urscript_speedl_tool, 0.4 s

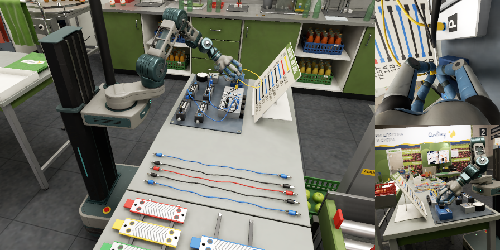R 287 659 1369, 73 61 -30, -13 55 82, 9, tips 0 -19 156, 9 0 151, 0 9 151, -19 0 156. Base. Camera 1584, 0 59 81, 100 1 0

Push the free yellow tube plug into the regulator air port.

speedl(in_tool([0.000, -0.009, -0.003, 0.00, 0.00, 0.00]), a=5)
rq_move(255)
set_thumb([0.000, 0.000, 0.000])
set_index([0.000, 0.000, 0.000])
set_middle([0.000, 0.000, 0.000])
set_ring([0.000, 0.000, 0.000])
set_base([0.000, 0.000, 0.000])
